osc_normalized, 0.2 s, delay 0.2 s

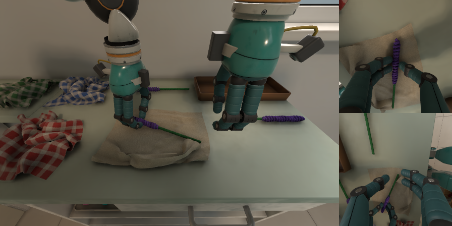R 368 -98 888, 1 0 -100, -100 1 -1, 25, tips 0 -22 145, 12 20 147, -12 21 147. L 427 79 821, -1 0 -100, 91 -41 -1, 13, tips 0 16 145, 12 -14 146, -12 -14 146. Base. Head 0 42. Camera 192 0 1050, 74 0 -67, 0 -100 0

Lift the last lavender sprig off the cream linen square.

[0.000, 0.000, 0.000, 0.000, 0.000, 0.000, 0.62, 0.000, 0.000, 0.000, 0.000, 0.000, 0.000, 0.000, 0.000, 0.000, 0.019, 0.000, 0.069, 0.000, 0.000, 0.014, 1.00, 0.000, 0.000, 0.000, 0.000, 0.000, 0.000, 0.000, 0.000, 0.000, 0.000, 0.000, 0.000, 0.000, 0.000]
